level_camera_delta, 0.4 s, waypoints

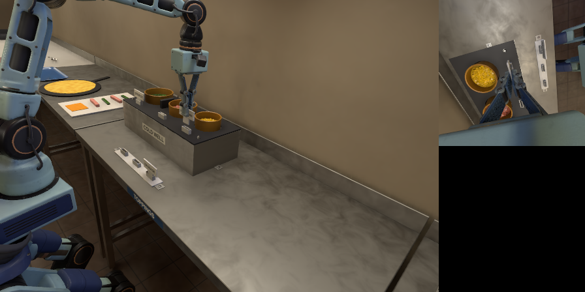R -77 316 827, -2 100 -4, -73 -4 -68, 3. Base. Camera 509, 4 47 88, 100 -8 0

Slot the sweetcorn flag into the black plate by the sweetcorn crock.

R501503501500500500497 B500500500
